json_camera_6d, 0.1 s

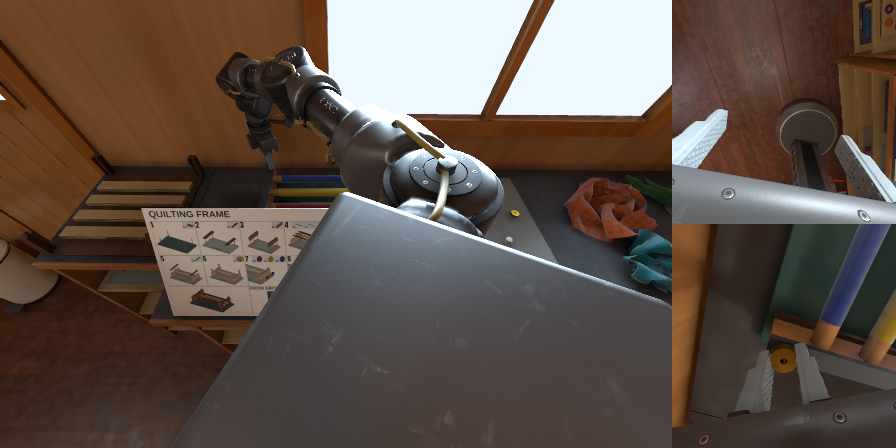R -222 -205 872, 0 61 79, 52 68 -52, 23. L -585 300 128, 0 61 80, 44 -72 55, 110. Base. Head -64 53. Camera 701, 0 -61 -79
{"right": {"position": [-0.222, -0.205, 0.872], "rotation": [0.854, -0.412, 0.318, 0.520, 0.679, -0.518], "gripper": 0.023}, "left": {"position": [-0.585, 0.300, 0.128], "rotation": [-0.900, -0.347, 0.264, 0.436, -0.716, 0.546], "gripper": 0.110}, "base": [0.000, 0.000, 0.000], "head": [-1.120, 0.919]}

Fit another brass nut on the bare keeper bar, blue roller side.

{"right": {"position": [-0.220, -0.203, 0.875], "rotation": [0.999, -0.029, 0.023, 0.037, 0.795, -0.605], "gripper": 0.000}, "left": {"position": [-0.585, 0.299, 0.128], "rotation": [-0.900, -0.347, 0.264, 0.436, -0.715, 0.546], "gripper": 0.110}, "base": [0.000, 0.000, 0.000], "head": [-1.120, 0.919]}
